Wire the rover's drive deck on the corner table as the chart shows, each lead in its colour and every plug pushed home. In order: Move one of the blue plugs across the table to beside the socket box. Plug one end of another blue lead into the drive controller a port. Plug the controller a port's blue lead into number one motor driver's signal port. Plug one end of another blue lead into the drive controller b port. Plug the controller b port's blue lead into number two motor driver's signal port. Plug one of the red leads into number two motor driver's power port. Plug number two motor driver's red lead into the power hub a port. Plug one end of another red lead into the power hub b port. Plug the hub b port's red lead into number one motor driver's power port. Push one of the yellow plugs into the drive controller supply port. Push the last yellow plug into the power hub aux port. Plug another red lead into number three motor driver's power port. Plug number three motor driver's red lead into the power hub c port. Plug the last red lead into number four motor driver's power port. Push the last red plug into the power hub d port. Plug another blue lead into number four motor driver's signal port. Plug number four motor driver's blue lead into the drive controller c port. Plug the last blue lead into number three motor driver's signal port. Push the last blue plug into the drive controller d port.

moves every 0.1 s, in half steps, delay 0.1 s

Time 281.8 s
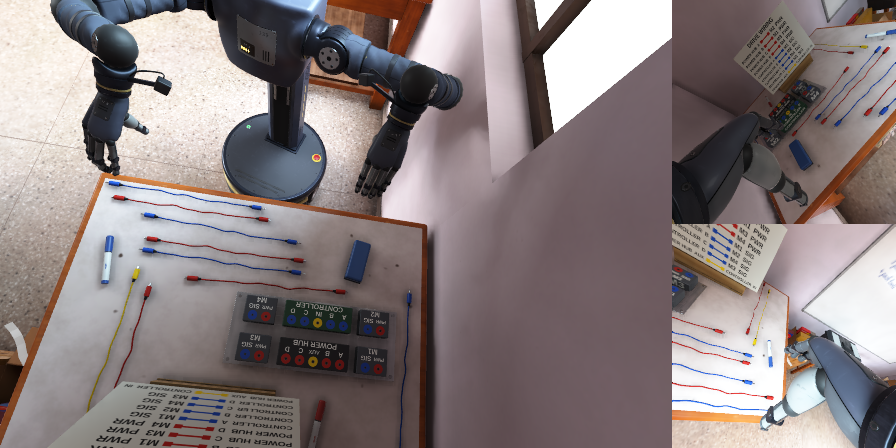C567 R412688360500600500460500408096t515488623i521606624m504606625r487607622l472604602e374673439 L549682355500600500540500592096t515512623i521394624m504394625r487393622l472396602e605682420

hold
Lm500502500
Li498500500m500519499r500511501l500502501
Li496500500m500544485r500542494l502524507
Li495500500m502556462r502564467l506554496
Lm502542456r503552448l507562468
Li498500500m502519468r502525456l504539454
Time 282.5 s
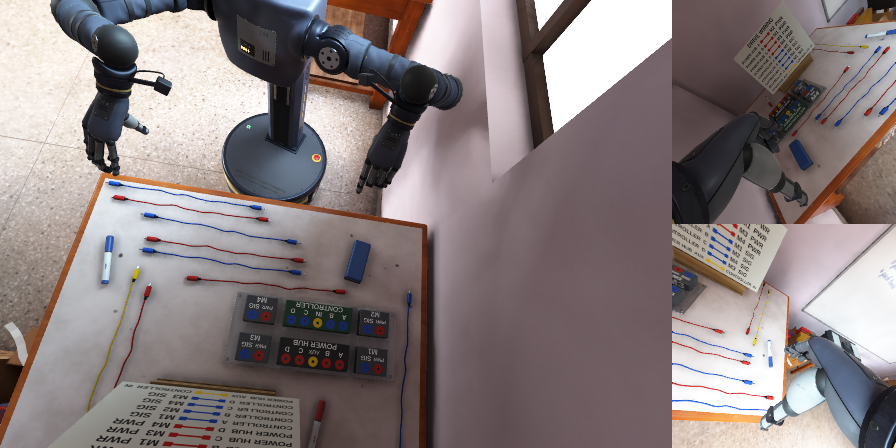C567 R412688360500600500460500408096t515488623i521606624m504606625r487607622l472604602e374673439 L549682355500600500540500592073t515512623i516395624m505452592r489457592l477449599e605682420

Ll502512463
Lm500501494r500500495l500499483
Lm500500495r500499495l501499494
Rm500498500 Ll500500498
Ri498500500m500481499r500489501l500498501
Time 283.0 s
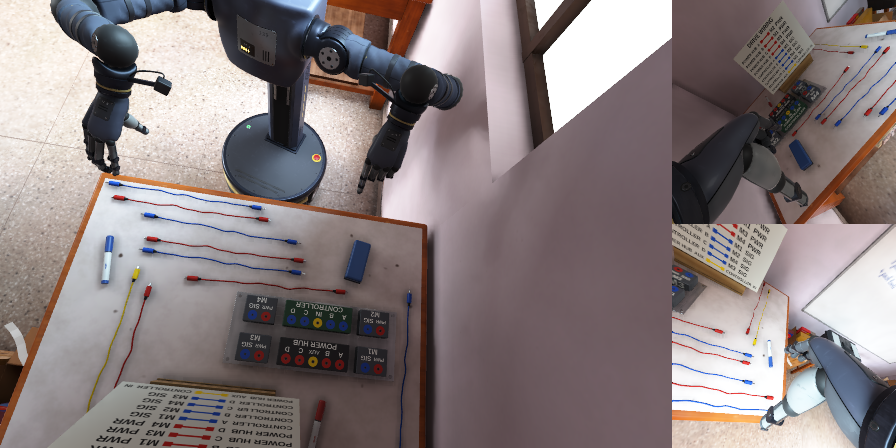C567 R412688360500600500460500408096t515488623i521606624m504606625r487607622l472604602e374673439 L549682355500600500540500592072t515512623i516395624m506457575r490460567l479461560e605682420

Ri496500500m500456485r500458494l502476507
Ri495500500m502444462r502436467l506446496
Rm502458456r503448447l507438468
Ri498500500m502481468r502475456l504461454
Rl502488462
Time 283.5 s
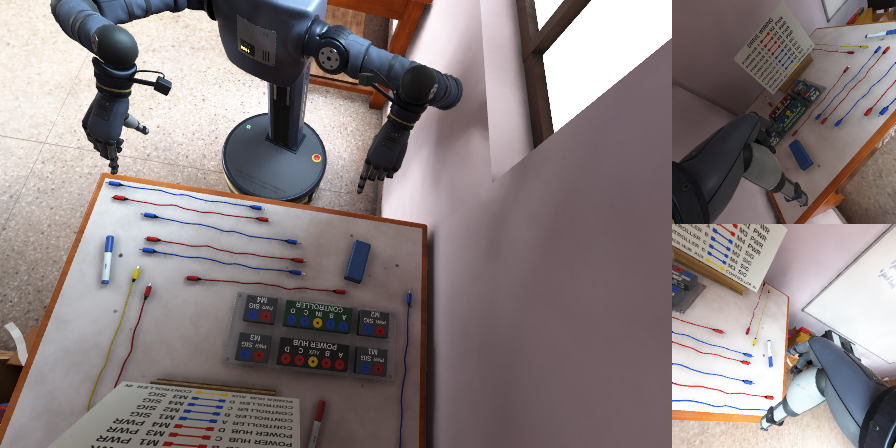C567 R412688360500600500460500408072t515488623i516604624m506545586r490540581l478542587e374673439 L549682355500600500540500592072t515512623i516395624m506457574r490460567l478461560e605682420

Rm500499494l500500484
Rm500500495r500501495l501500495
hold
R504502499498502494500
R509506495497502488500l500501499
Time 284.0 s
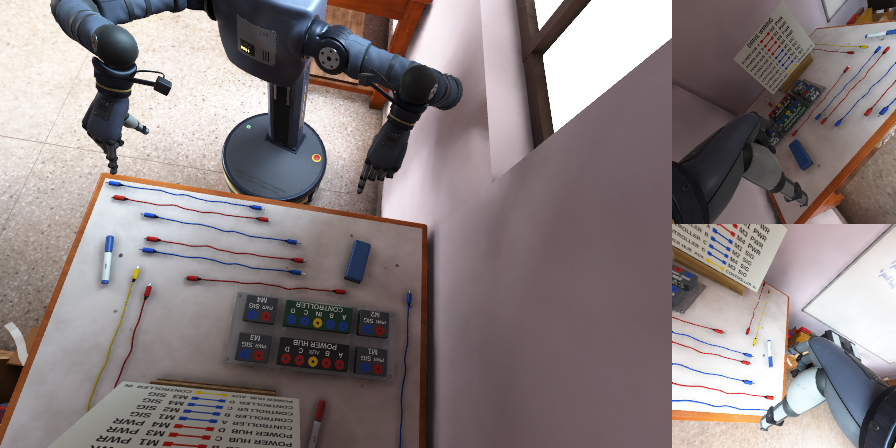C567 R413688360501600500460500408072t515488623i516605624m506543574r490540567l479538560e374673439 L549682355500600500540500592072t515512623i516395624m506457574r490460567l478461560e605682420

R516512491497504480500e493510504
R523514487494508471500e493506504
R529516486494510462500e491512505
R535516484493512454500e486522508
R539514483495516445500e486522508
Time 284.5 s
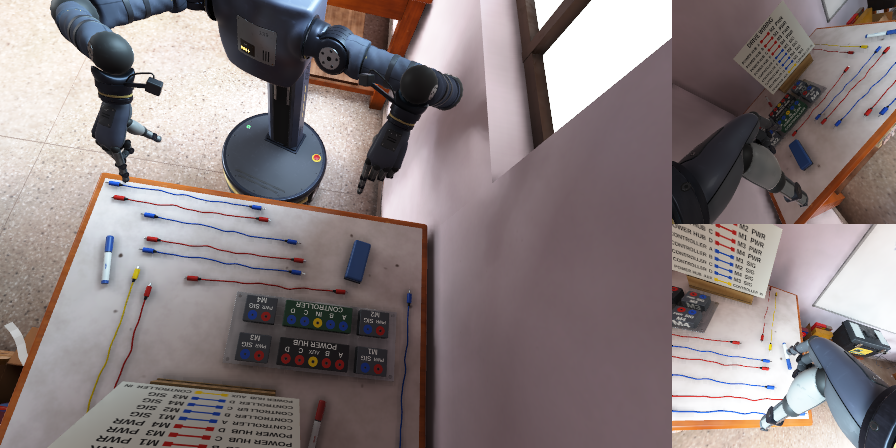C567 R421692356530595494454508411072t515488623i516605624m506543574r490540566l479539560e372676440 L549682355500600500540500592072t515512623i516395624m506457574r490460567l478461560e605682420

R543510484497520437500e486524508
R545504483500524427500e481530514
R543496484502528418500e482530511
R536488482507532413500e478530519
R528482482513534405500e482534516
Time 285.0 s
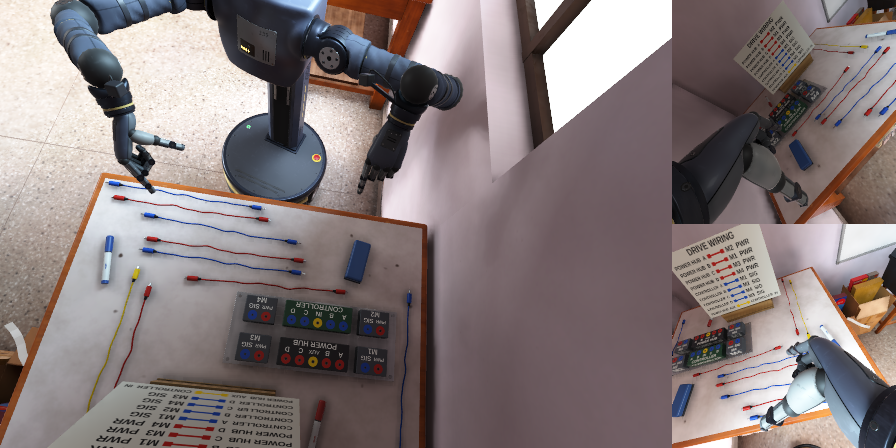C567 R434691351580556481452543424072t515488623i516605624m506543574r490540566l479539560e367684443 L549682355500600500540500592072t515512623i516395624m506457574r490460567l478461560e605682420

R517472481517536398500e480536518
R502468479524538394500e479540520
R483462476529540388500e478536525
R463466473534540385500e478534527
R442472472538538382500e480536526
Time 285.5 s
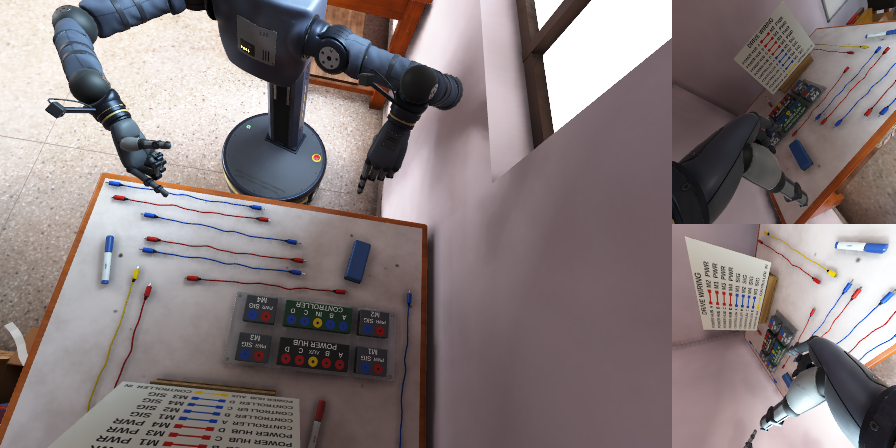C567 R433679343584475451497587451072t515488623i516605624m506543574r490540566l479539560e362693449 L549682355500600500540500592072t515512623i516395624m506457574r490460567l478461560e605682421

R424478472539538379500e481540530
R408490474538536377500e483540530
R396504477538534377500e483532530
R386520480536532378500
R380534486533532381500
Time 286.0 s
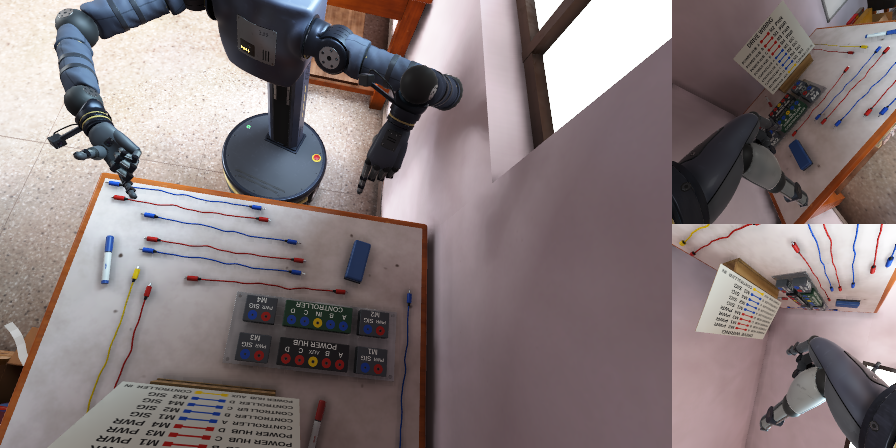C567 R405676335507444417576557468072t515488623i516605624m506543574r490540566l479539560e358702457 L549682355500600500540500592072t515512623i516395624m506457574r490460567l478461560e605682420

R378546495528532384500
R380558502523530388500e488530532
R388568508520530393500e490526530
R394570515514530401500e491522527
R404574521512530409500e492518525
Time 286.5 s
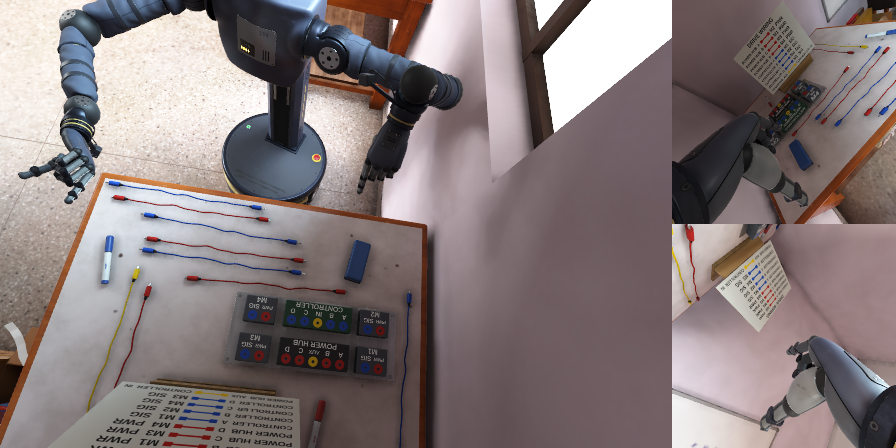C567 R371694336446490417583478448072t515488623i516605624m506543574r490540566l479539560e355708465 L549682355500600500540500592072t515512623i516395624m506457574r490460567l478461560e605682420

R413572524508530419500e494516522
R426570527505530428500e495516520
R437564528501528437500e495512518
R447556527500524448500e496508516
R457548524501522458500e497508513
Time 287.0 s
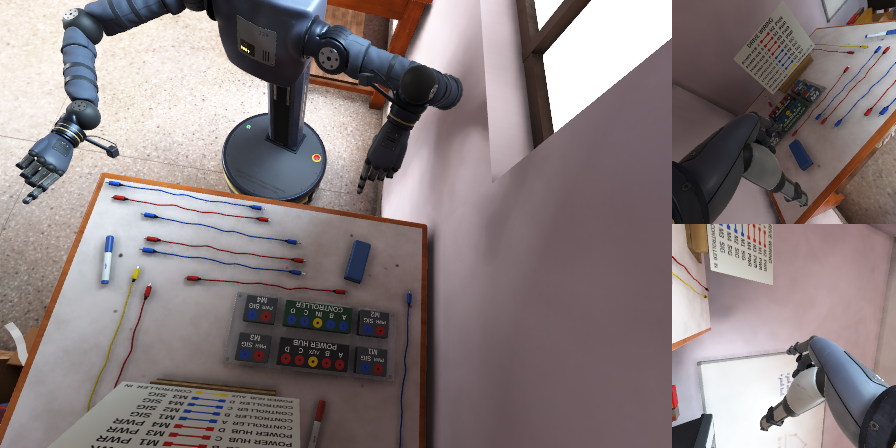C567 R352713343434534433539439431072t515488623i516605624m506543574r490540566l479539560e353712471 L549682355500600500540500592072t515512623i516395624m506457574r490460567l478461560e605682420

R466536520501518466500e498504509
R479526514500512477500e498502507
R488516510501508487500
R495508505500504494500
hold
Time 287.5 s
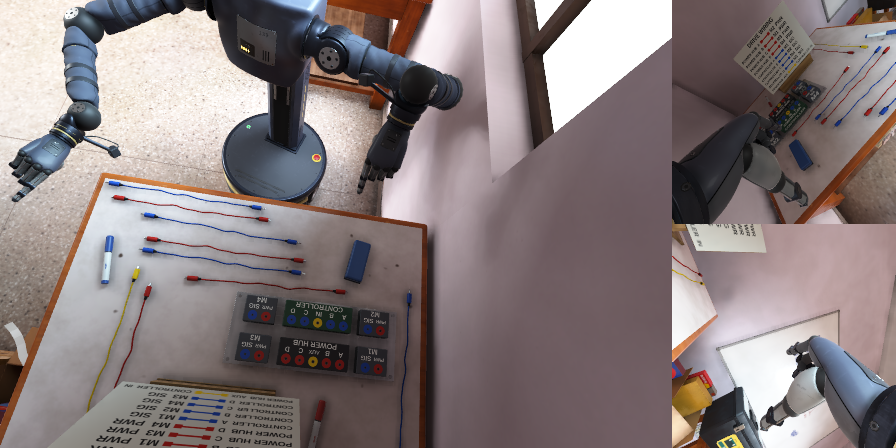C567 R346720347435547440519433428072t515488623i516605624m506543574r490540566l479539560e353713472 L549682355500600500540500592072t515512623i516395624m506457574r490460567l478461560e605682420

R500498500
hold
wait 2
L488478508494500502500t500494502i500506502
L474454518489500505500t500488501i500511501
L456430529483500507500i500512501
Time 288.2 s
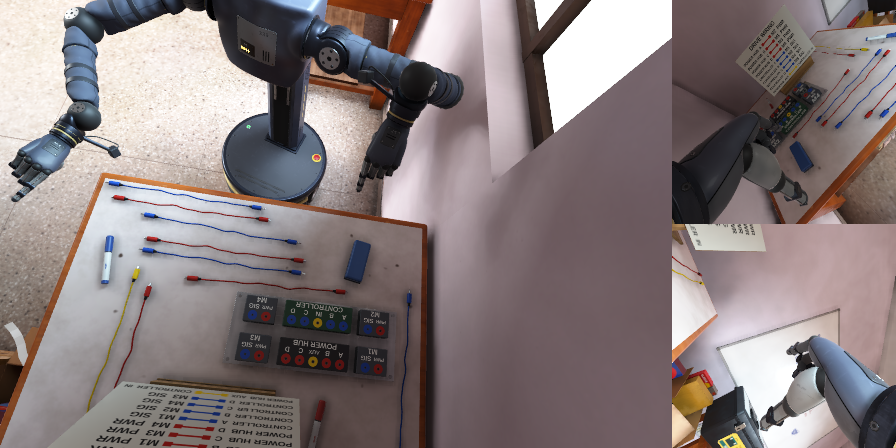C567 R346720347435546440519434428072t515488623i516605624m506543574r490540566l479539560e353713472 L547677356498600496540504592063t515507625i516400626m506457574r490460567l478461560e605679421

L442420537480500510500t500489499i500511496
L426426546476500511500t500492495i500512489
L413442551476500511500t500489489i500513483
L405462555476500511500t501488484i501511486
L402480558476500511500t501490486i501510492
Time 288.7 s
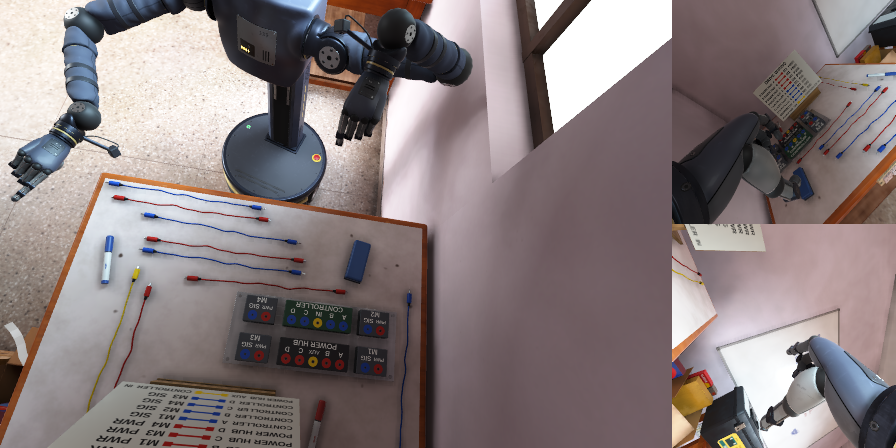C567 R346720347435546440519433428072t515488623i516605624m506543574r490540566l479539560e353713472 L526660367490596475538526589034t516488614i516422609m506457574r490460567l478461560e603663428

L398492560477502513500t501488492i501510498e486452516
L400498559477502513500t500490497i500505500e476442519
L411500554480500510500i501505500e473436522
L426502546484500509500t500499500i500501500l501500499
L445500532490502507500t500498498i501507497m500500498r500500498l501500498
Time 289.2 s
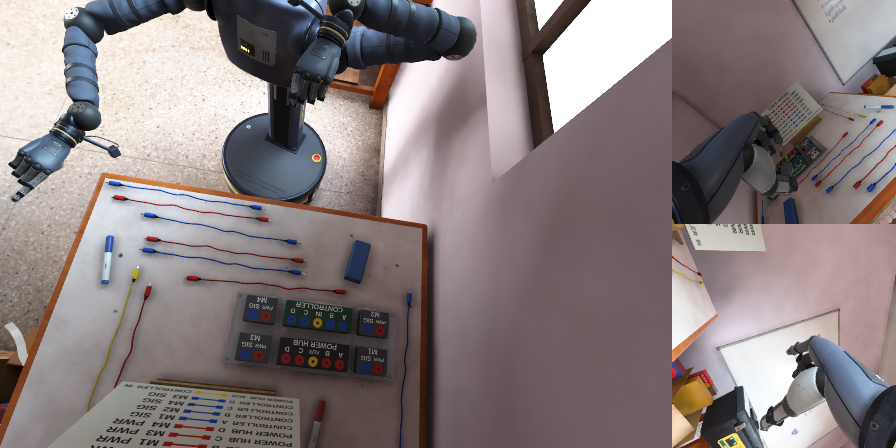C567 R346720347435546440519433428072t515488623i516605624m506543574r490540566l479539560e353713472 L501659381482589457535546581016t517476606i517432608m506457574r490460566l478461560e597647434

L464500520493502504500t500499500i500502500m500500501r500500499l501500500
L484500509497500503500t501497500m500500501
L495500504t500497500i500502500m500500501
L500500500t501491497i502509496m500500497r500499498l500500498
Lt500499500i500502500m500499500r500500501l500499500
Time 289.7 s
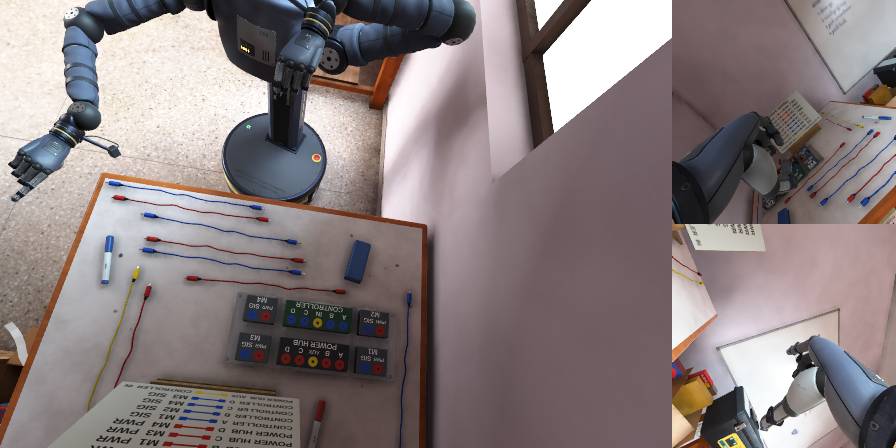C567 R346720347435546440519433428072t515488623i516605624m506543574r490540566l479539560e353713472 L496659384480587454534550580012t517473606i518435607m506457574r490460566l479461560e594642436

Li499497502m500500501r500500501l500500501
R500494500e500494500 L500494500l500500501e502496499
R500482500e500482500 L500482500m500500501e500484500
R500470500e500470500 L500470500e500470500
R501460502e500460500 L501460502e500462500
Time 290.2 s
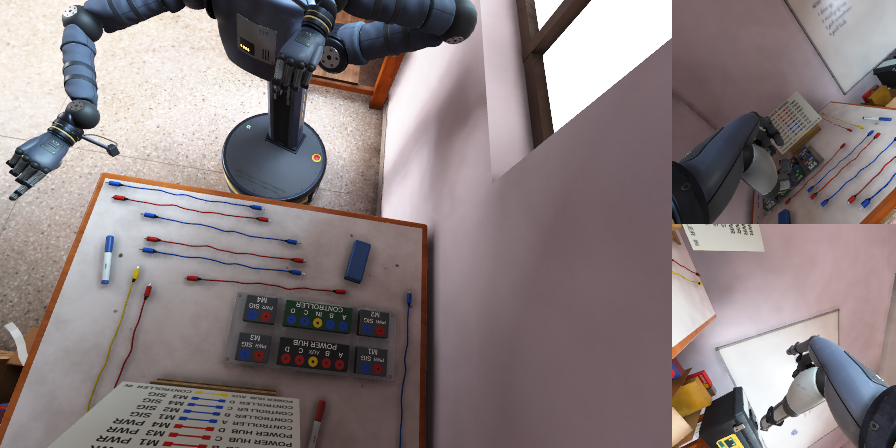C567 R346718347435546440520433428072t515488623i516605624m506543574r490540566l479539560e352711472 L496656384480587454534550580012t517472606i517434608m506457574r490460566l479461560e594641435

R501450502e500456500 L501450502e501458502
R500450500e500456500 L500450500e501458502
R500456500e500458500 L500456500e500458500
R500460500e500458500 L500460500e502460499
R500460500e500458500 L500460500e500460500
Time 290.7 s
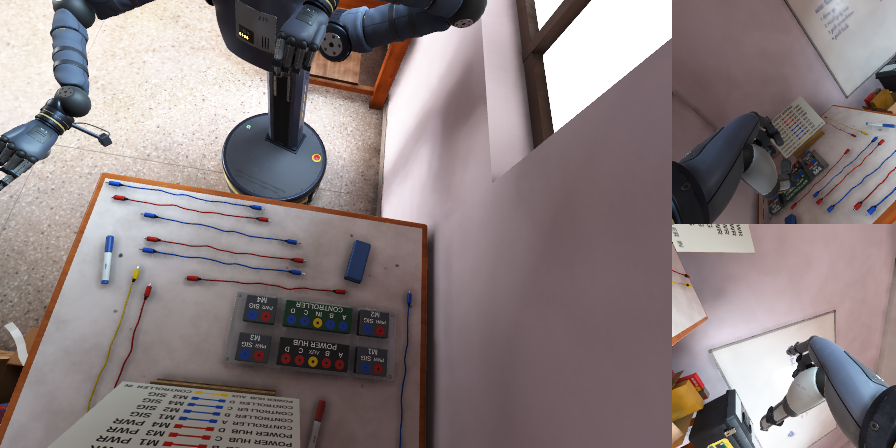C567 R346704347435546440520433428072t515488623i516605624m506543574r490540566l479539560e352698472 L496643384480587454534550580012t517472606i517434608m506457574r490460566l479461560e594628436

R500462500e500460500 L500462500e500460500
R500460500e500460500 L500460500e500460500
R500460500e500462500 L500462500e502460499
R500458500e500460500 L500460500e502460499
R500458500e500460500 L500458500e500460500
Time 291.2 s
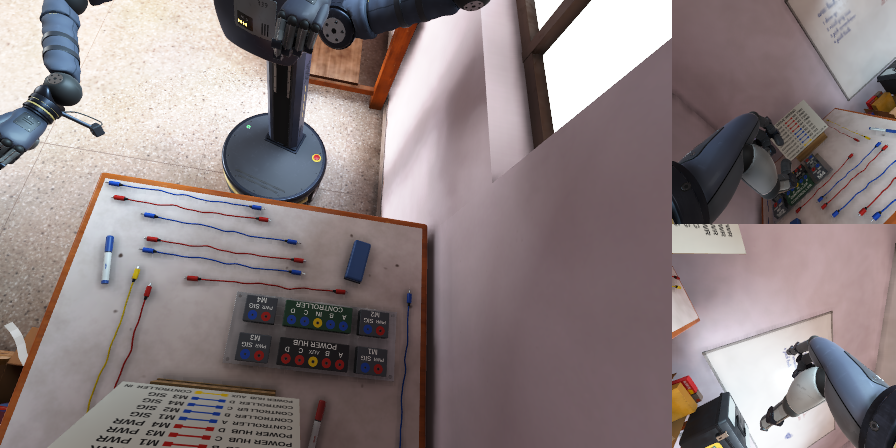C567 R346694347435546440519433428072t515488623i516605624m506543574r490540566l479539560e352687472 L496632384480587454534550580012t517472606i517434608m506457574r490460566l479461560e594617436

R500460500e500460500 L500458500e501460502
R500462500e500460500 L500462500e501460502
R500460500e500460500 L500460500e502460499
R500458500e500460500 L501460502e502460499
R501460502e500460500 L501460502e502460499
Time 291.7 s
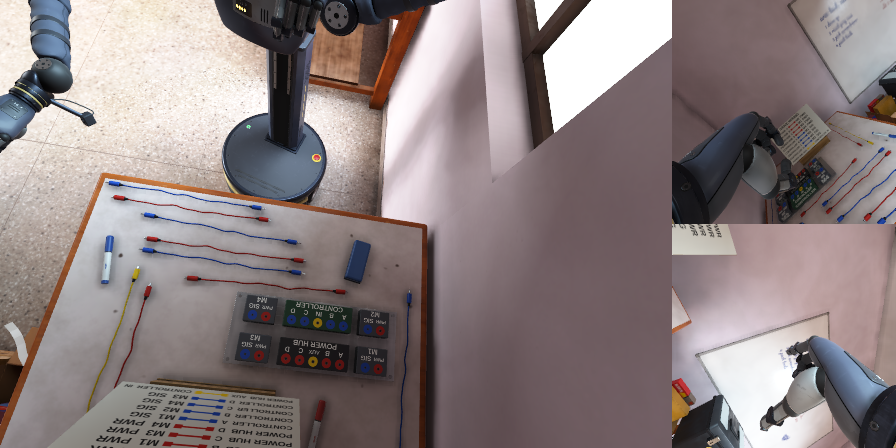C567 R346684347435546440519433428072t515488623i516605624m506543574r490540566l479539560e352679472 L496622384480587454534550580012t517472606i517434608m506457574r490460566l479461560e594608436

R501464502e500462500 L500462500e502460499
R500470500e502464499 L500470500e501462498
R500482500e502476499 L500484500e503476497
hold
hold
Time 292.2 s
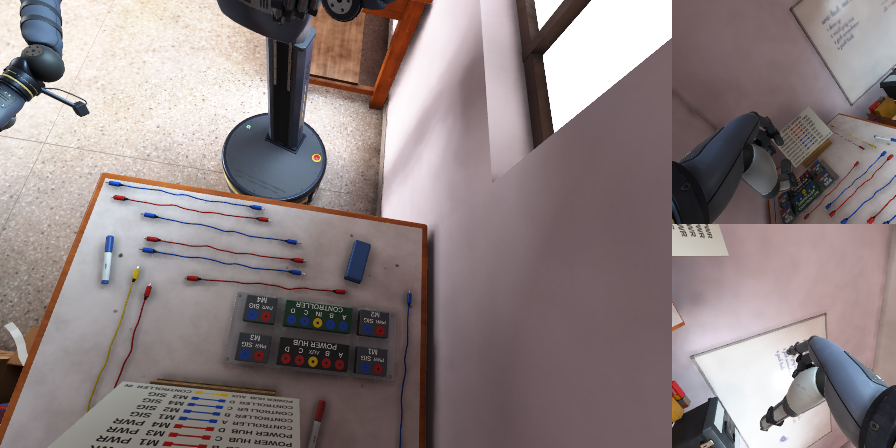C567 R346677347435547440519433428072t515488623i516605624m506543574r490540566l479539560e353669472 L496615384480587454534550580012t517472606i517434608m506457574r490460566l479461560e594599435

hold
hold
hold
R500498500 B500500502
L500498500 B502500510
B505500523
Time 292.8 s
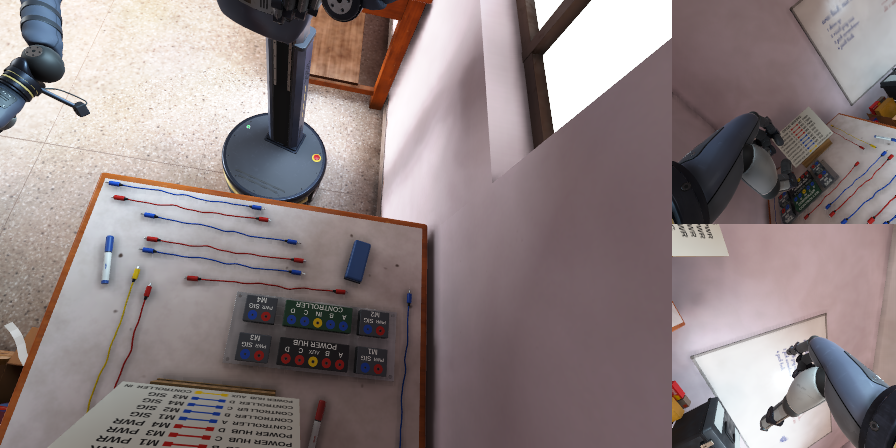C567 R347676346436546439520433428072t515488623i516605624m506543574r490540566l479539560e353669471 L497615384481587454533550580012t517472606i517434608m506457574r490460566l479461560e595598436

R503500497 B508500538
L503500495 B510500550
R505500495 L505500497 B513501561
B514501568
R504498498 B515501573
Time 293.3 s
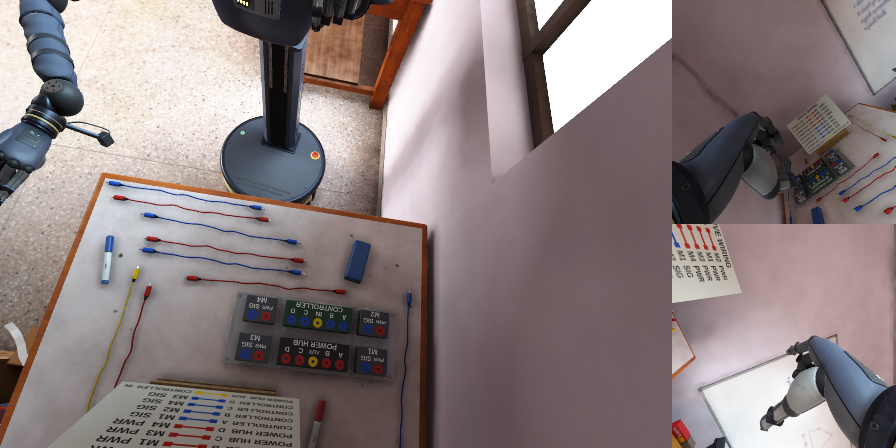C567 R377676316449546428534433433072t515488623i516605624m506543574r490540566l479539560e358669440 L516615383490587451518550585012t517472606i517434608m506457574r490460566l479461560e602599453

R502500500 B516501575
L500500502 B516501577
B516501574
B514501568
B513501560
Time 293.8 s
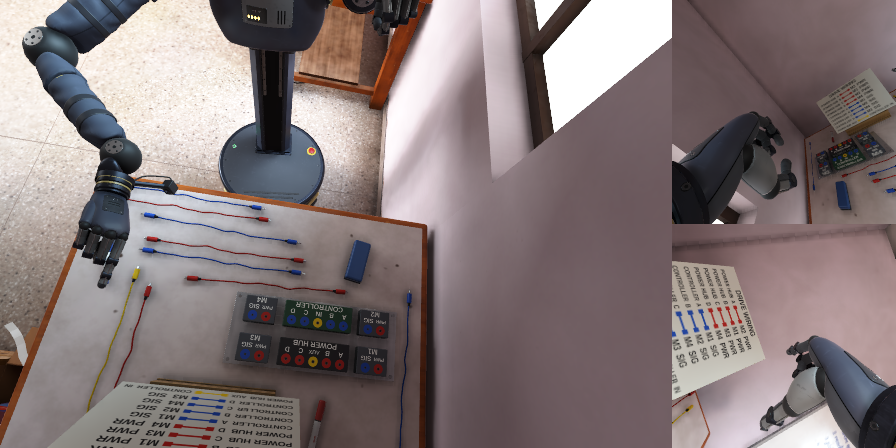C567 R427677285470546417550434445072t515488623i516605624m506543574r490540566l479539560e375669399 L543615387503587450494550587012t517472606i517434608m506457574r490460566l479461560e607599478

B510501550
R497498503 B508500538
R495498503 B505500524
R493498502 L496498501 B503500511
R494500500 B509500502
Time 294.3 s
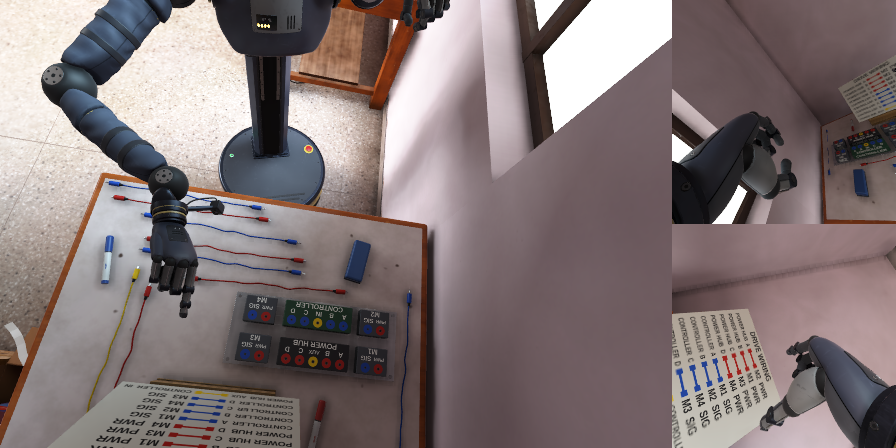C567 R452676276480546414557434451072t515488623i516605624m506543574r490540566l479539560e386669384 L555615391509587451483550585012t517472606i517434608m506457574r490460566l479461560e607599489

R496500501 B523500499
B535500499
L505506480 B537500500
B529500500
B514500501
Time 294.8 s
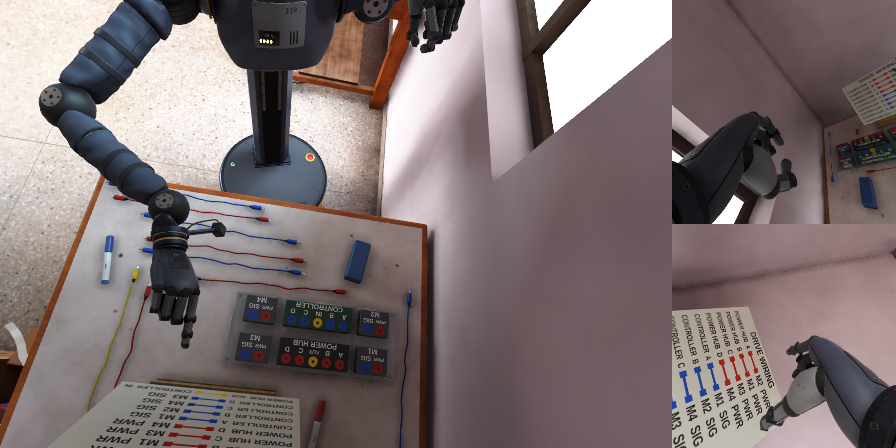C567 R455678259480547414557434451072t515488623i516605624m506543574r490540566l479539560e389669368 L558616374509587452483549585012t517472606i517434608m506457574r490460566l479461560e609598474

B507500509
B511500523
R501488515 L499494521 B519501539
B526501552
R514518477 B533502562
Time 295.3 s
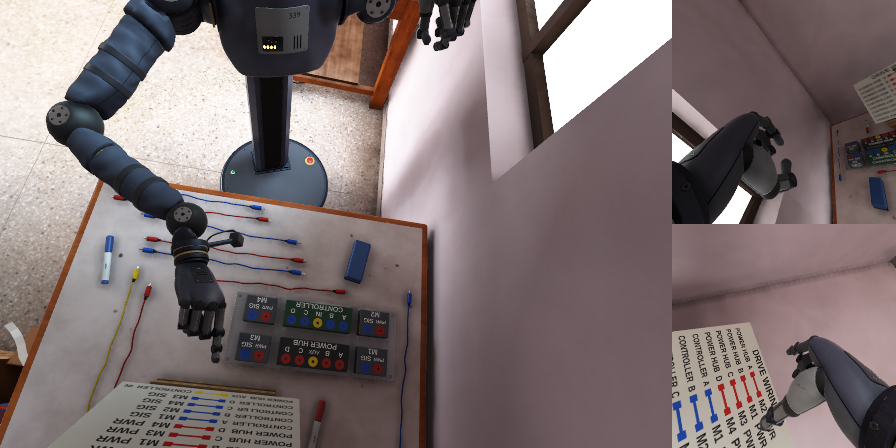C567 R472674256488546412560433457072t515488623i516605624m506543574r490540566l479539560e396669357 L564614380514586451477551583012t517472606i517434608m506457574r490460566l479461560e609599477

B537502569
R503498504 B539503573
B538503572
R502492508 L499496512 B535503568
B531502559
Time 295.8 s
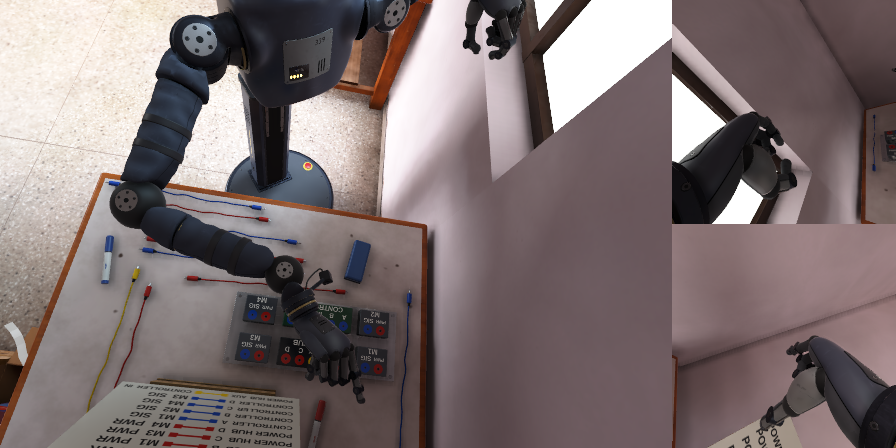C567 R533676238511546412570433474072t515488623i516605624m506543574r490540566l479539560e431669319 L591615381525587457456550574012t517472606i517434608m506457574r490460566l479461560e607599489

R500502497 B527502548
R493500499 B520501536
L494498503 B511501522
hold
R490494504 L491496505
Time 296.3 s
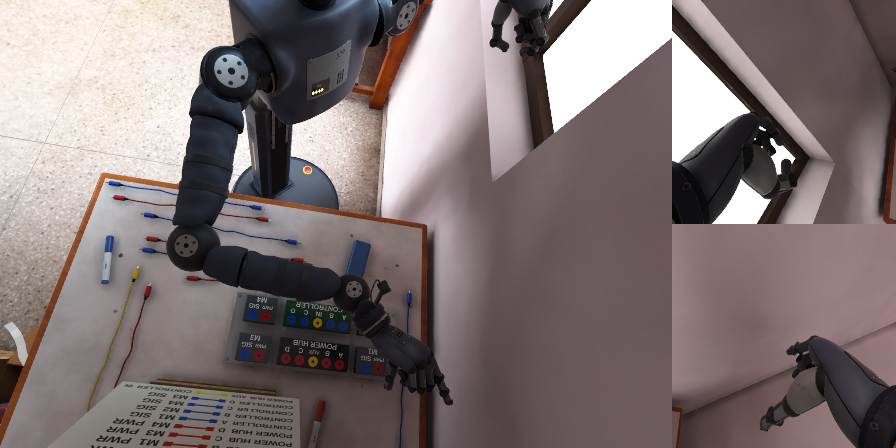C567 R567677236523547414573434483072t515488623i516605624m506543574r490540566l479539560e459669300 L604615386531587461446550568012t517472606i517434608m506457574r490460566l479461560e604599497

hold
L499500496
hold
hold
hold
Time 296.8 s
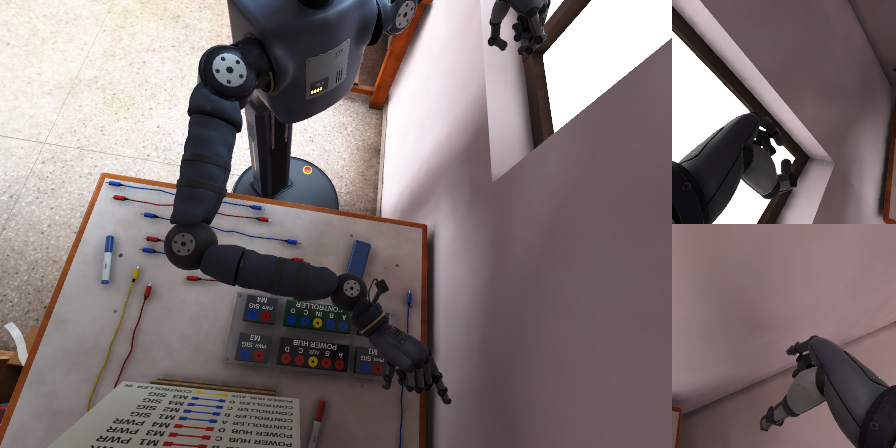C567 R566677236523547414573434483072t515488623i516605624m506543574r490540566l479539560e458669300 L604615385531587461446550568012t517472606i517434608m506457574r490460566l479461560e604598496

hold
hold
hold
hold
E488502
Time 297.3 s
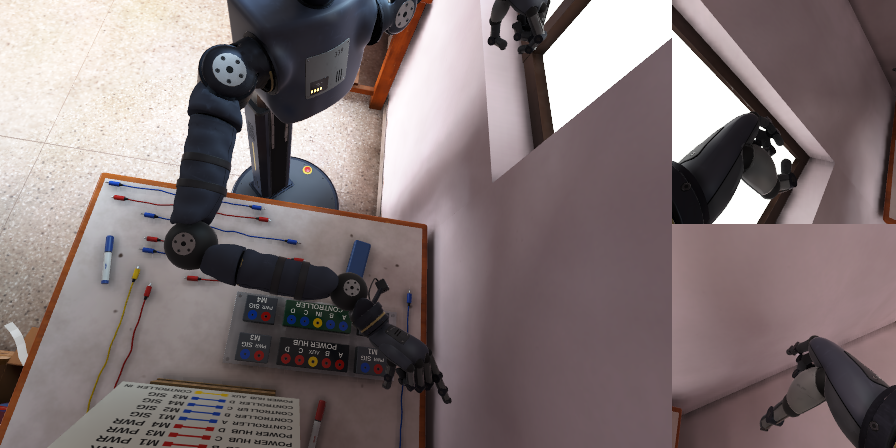C567 R566677236523546414573433483072t515488623i516605624m506543574r490540566l479539560e458669300 L604615386531587461446550568012t517472606i517434608m506457574r490460566l479461560e604598497

E463506
E430511
E397517
E372521
E357523
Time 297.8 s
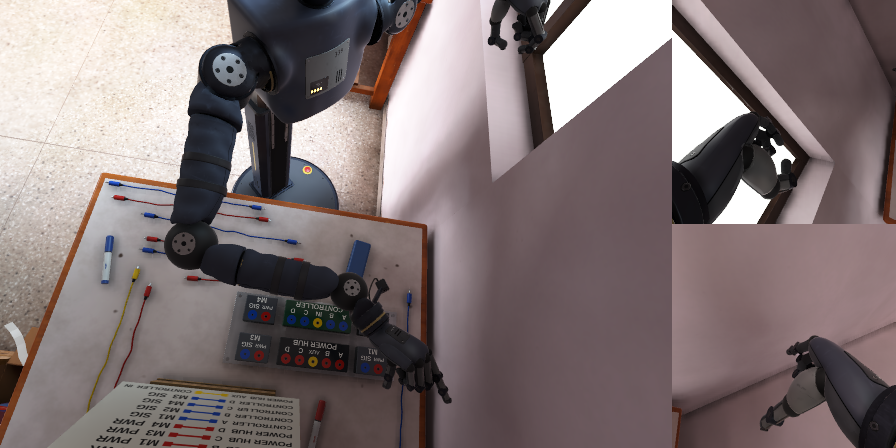C567 R566676236523546414573433483072t515488623i516605624m506543574r490540566l479539560e458669300 L603615386531587461446550568012t517472606i517434608m506457574r490460566l479461560e604598497

E356523
E368521
E393518
E427512
hold
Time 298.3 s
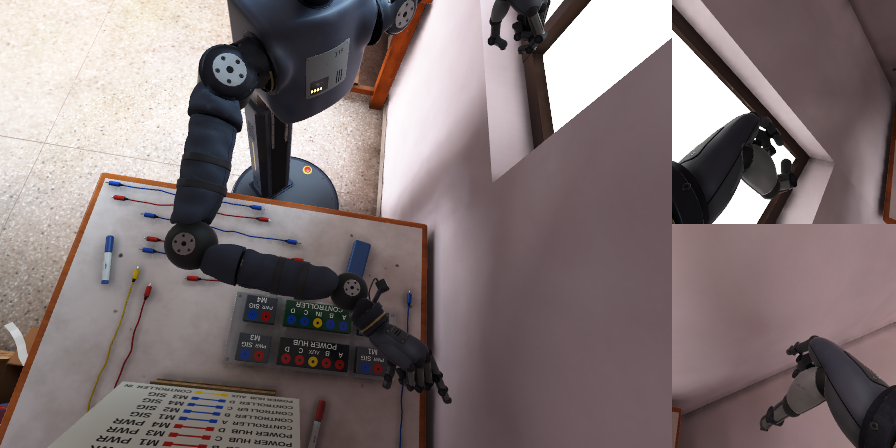C567 R566676236523546414573433483072t515488623i516605624m506543574r490540566l479539560e458669300 L603615386531587461446550568012t517472606i517434608m506457574r490460566l479461560e604598497

hold
hold
hold
hold
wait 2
R512512519506496505500t500508501i500492501
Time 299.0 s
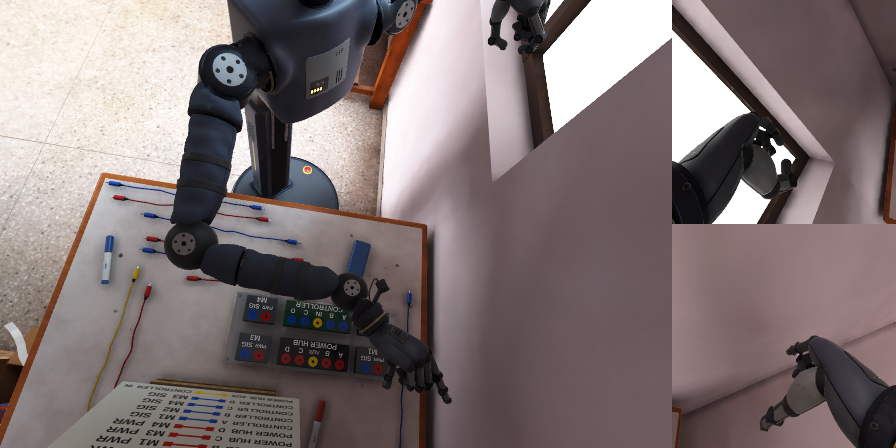C567 R566676236523546414573433483072t515488623i516605624m506543574r490540566l479539560e458669300 L603615386531587461446550568012t517472606i517434608m506457574r490460566l479461560e604598497

R524528541513490509500t500512501i500489501
R539546562523484514500t500512501i500488501
R547560576528480517500t500511498i499487492
R551572581531478520500t500511491i500486486e527486494
R548580578533480520500t501513483i501488483e533480492
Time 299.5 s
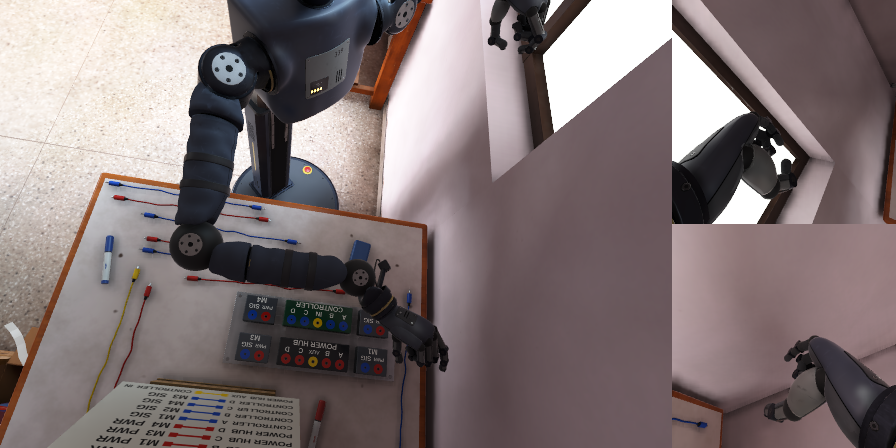C567 R576691253527565429583447483043t515506622i515584618m506543574r490540566l479539560e462667299 L603615386531587461446550568012t517472606i517434608m506457574r490460566l479461560e604598497

R547582576535480519500t500510485i501490489e540486495
R545584575535482521500t500511490i501490496
R544586573535484521500t501511496i501490499
R543590571535486521500t502510499i501495500
R542594565535486521500t501508500i500495500
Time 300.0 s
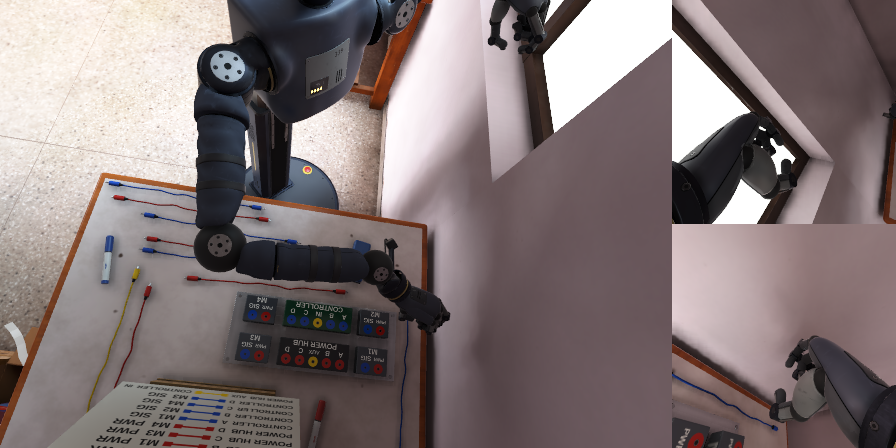C567 R588715274521588458594470483018t517523607i517569608m506543574r490540566l479539560e475666299 L603615386531587461446550568012t517472606i517434608m506457574r490460566l479461560e604598497

R538598560535488521500t500500499i501496498m500500499r500500499l500500499e567502510
R534602553537490520500t499496500i500498500m500500501r500500499l501500500e571506515
R529604548537492519500t500500499i500499500m500500501r501500500e571516521
R524596539532494518500m500500501r500500501l500500501
R520582532525496516500t501504500
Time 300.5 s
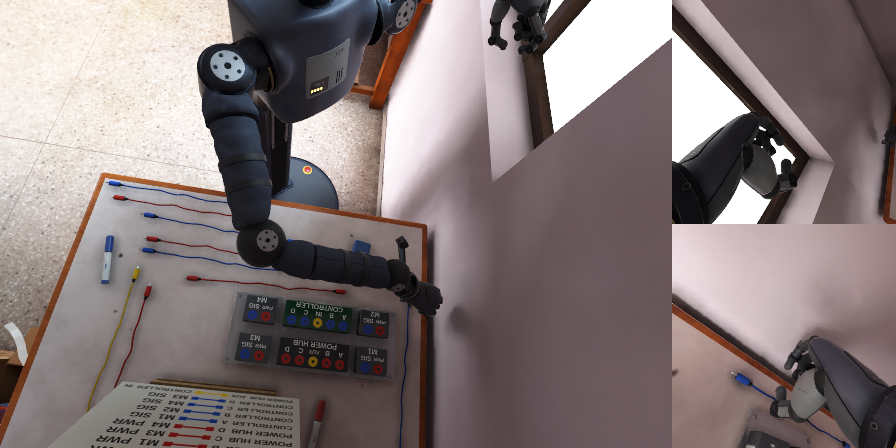C567 R596742288506599489599493486014t517526606i517566608m506543574r490540566l479539559e494669304 L604615386531587461446550568012t517472606i517434608m506457574r490460566l479461560e604598497

R513560523520498511500t500505499i501494498m500500498r500500499l500500499
R506540515514498506500t500501500i500499500m500501500r500500499l501500500
R502520508t500503499i500496499m500500499l501500499
Rt500499501i499503501m500500501l500500501
hold
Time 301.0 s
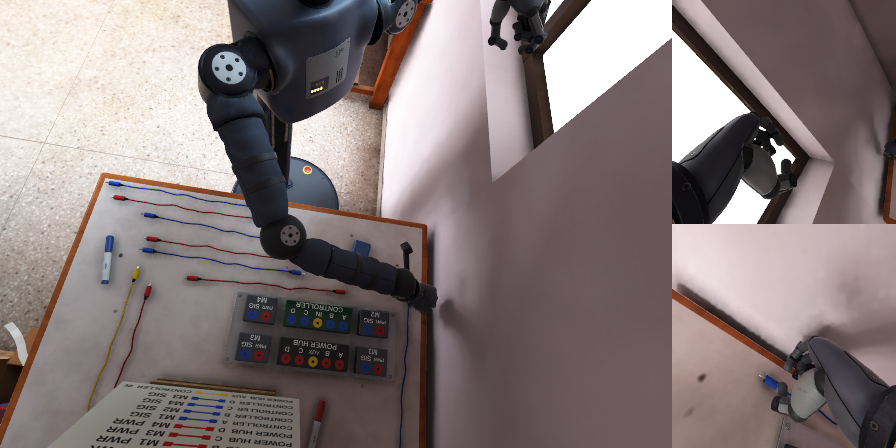C567 R598752292500600500599500487009t517530606i518563607m506543573r490540566l479539559e500675309 L603615386531587461446550568012t517472606i517434608m506457574r490460566l479461560e604598497

hold
Ri500501500
hold
R499510498501502502500
R499528496501506502500
R499540496
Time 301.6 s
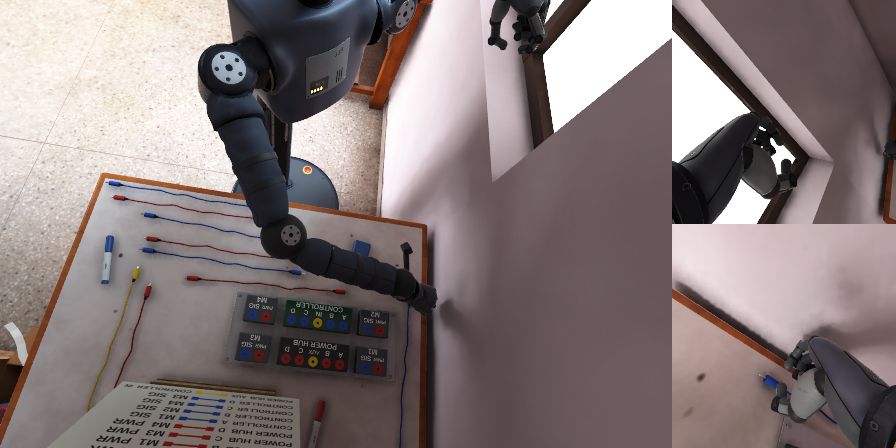C567 R598754292500600500599500485012t517528606i518566608m506543574r490540566l479539560e501677309 L603615386531587461446550568012t517472606i517434608m506457574r490460566l479461560e604598497

R499542498500504500500
R500534500
R500524500
R500516500
R500512500
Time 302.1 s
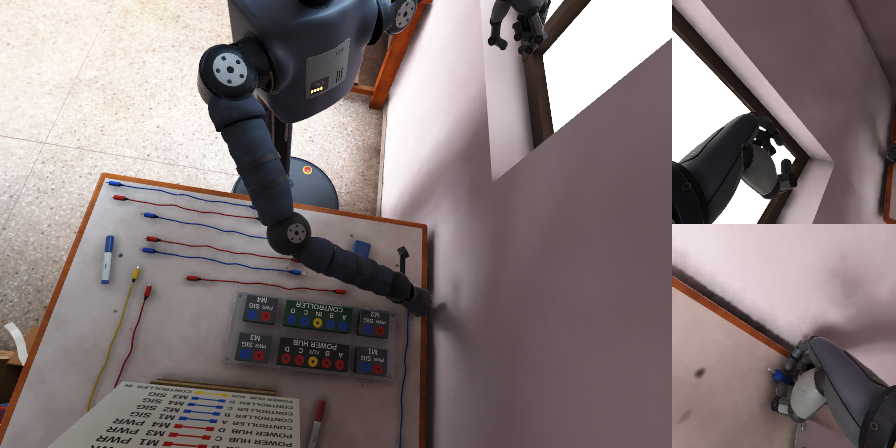C567 R598762292500600500599500483012t517528606i518566608m506543574r490540566l479539560e503681313 L604615386531587461446550568012t517472606i517434608m506457574r490460566l479461560e604598497

R500508500
R500504500
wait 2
R500504500
R500506500
Ri499500501
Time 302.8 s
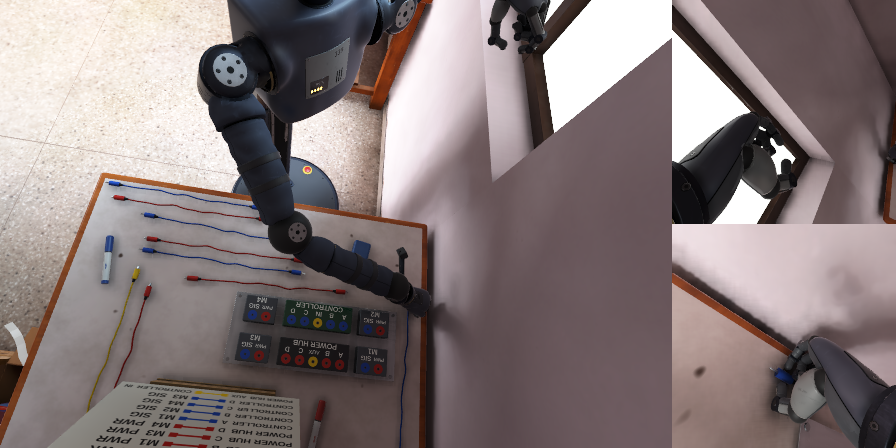C567 R598763291500600500599500483011t517528606i518566607m506543574r490540566l479539560e504682314 L603615386531587461446550568012t517472606i517434608m506457574r490460566l479461560e604598497

hold
hold
R498506501t500505500i500496501
R498508501
Ri500496501
Ri500496501
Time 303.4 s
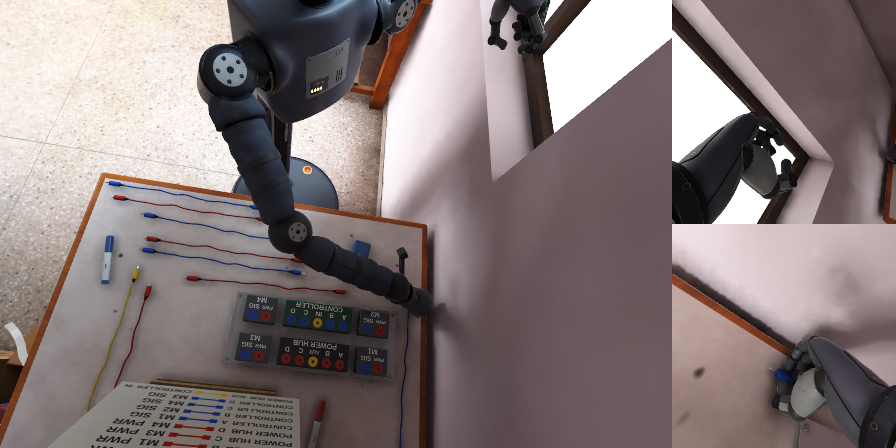C567 R598763291500600500599500483006t517532606i518563607m506543574r490540566l479539560e504682314 L603615386531587461446550568012t517472606i517434608m506457574r490460566l479461560e604598497

Ri500496500
Rt500501500i500495500
Rt500502500
Rt500501499i500499499l500500499
Rt501508496i501493496m500500498r500501498l500500498
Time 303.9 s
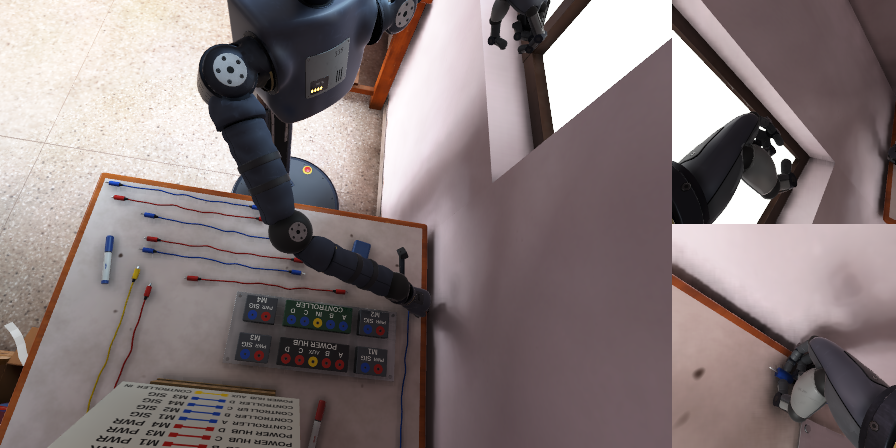C567 R598763292500600500599500483003t517534606i518560607m506543574r490540566l478539560e504682314 L603615386531587461446550568012t517472606i517434608m506457574r490460566l479461560e604598497

Rt502514492i503487492m500500497r500500497l501500497
Rt503516491i503485492m500500497r500500497
Ri502485493m500500497r500500497l501501497
Rt503515492m500500497r500500497
Rm500500497r500500497l500500498
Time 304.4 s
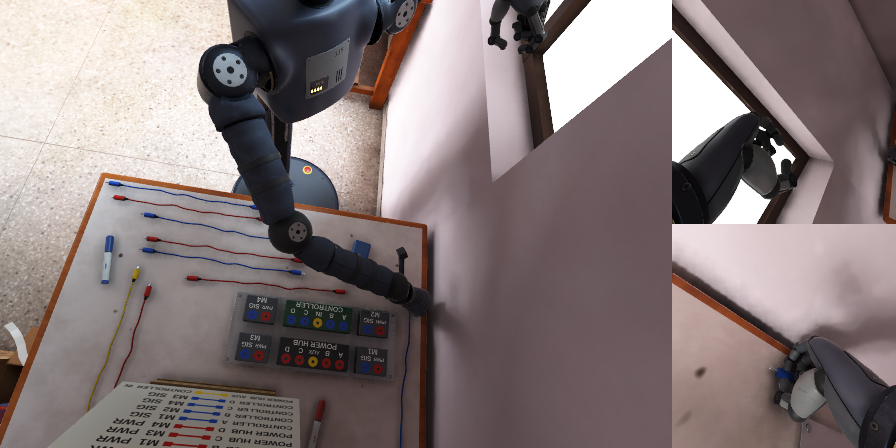C567 R598763292500600500599500483000t517536605i520558606m506543570r490540561l479540556e504683314 L603615386531587461446550568012t517472606i517434608m506457574r490460566l479461560e604598497

R497498497m500500497r500500497l500500498
R498484499
R500464500m500500497r500501497l500501498e490472480
R502446506500496500500e489464476
R502428514500492500500e484456473
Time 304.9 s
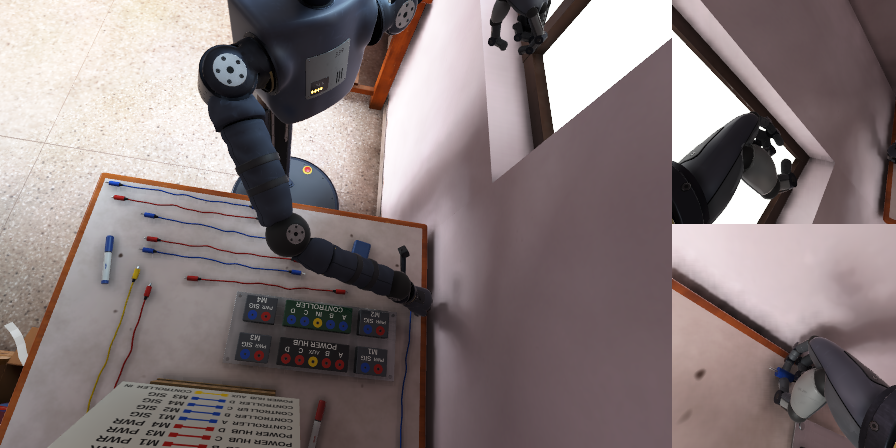C567 R598757292500600500599500484000t517536605i520558607m506543565r490541557l478541553e502678310 L604615386531587461446550568012t517472606i517434608m506457574r490460566l479461560e604598497

R504404528500486500500i502485491m500501498r499501499l500501498
R506388536500482500500
R505382540500480500500
R507382544501478502500m500501499r500502499e492440481
R508382548502478501500e498440486
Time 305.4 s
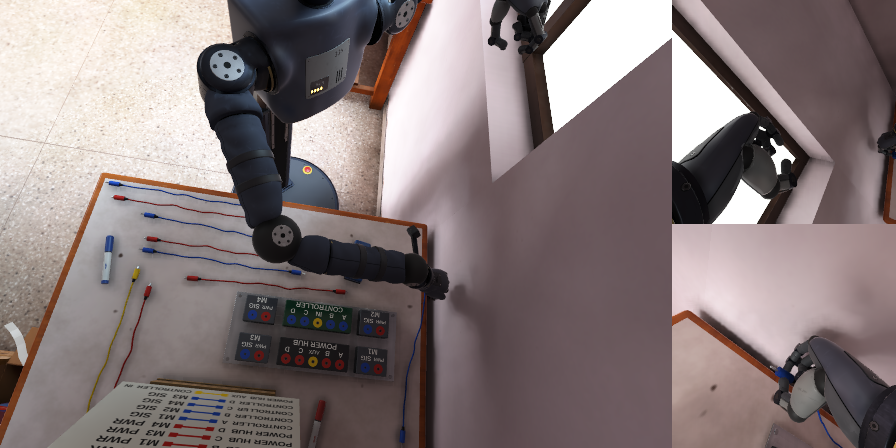C567 R599729301500600499600500500000t518536605i518558607m506544563r490542556l478542551e497663303 L603615386531587461446550568012t517472606i517434608m506457574r490460566l479461560e604598497

R509386552502478501500e500446492
R510390557500478500500e507446496
R510392564500478500500
R512394569502478501500
R511398574502480501500
